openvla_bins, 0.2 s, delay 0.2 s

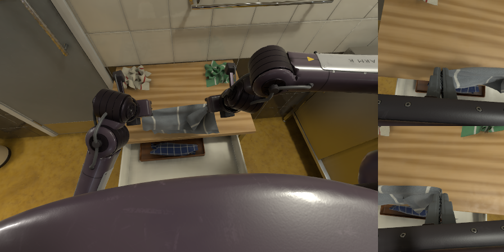R 91 -74 566, -20 -3 98, 96 -18 19, 2. L -169 -49 556, -2 -3 100, 99 -12 1, 2. Base. Camera 786, 0 -47 -88

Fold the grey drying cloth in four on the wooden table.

127 128 128 134 117 104 6 128 128 128 128 128 128 7 128 128 128
